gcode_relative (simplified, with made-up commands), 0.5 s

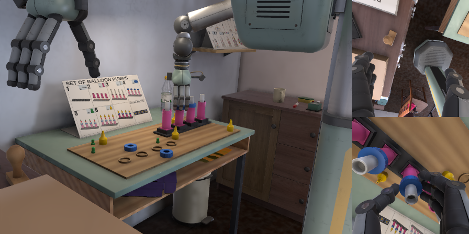R 480 -383 114, -1 0 -100, -54 84 0, 39, tips 0 -28 145, 23 25 147, 0 28 147, -23 25 147. L 333 353 324, 0 0 -100, 0 -100 0, 126, tips 0 76 145, 23 -74 147, 0 -74 147, -23 -74 147. Base. Camera -74 724 398, 44 -86 -26, -88 -47 5

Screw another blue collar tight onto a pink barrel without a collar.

T1 G91 G1 X0.0 Y1.2 Z-0.1 A-0.1 B-0.5 C-56.7 S22.7
T1 M100 (thumb) 0.0 2.6 0.1
T1 M100 (index) 0.0 -2.5 -0.4
T1 M100 (middle) 0.0 -1.6 -0.3
T1 M100 (ring) 0.0 -2.0 -0.6
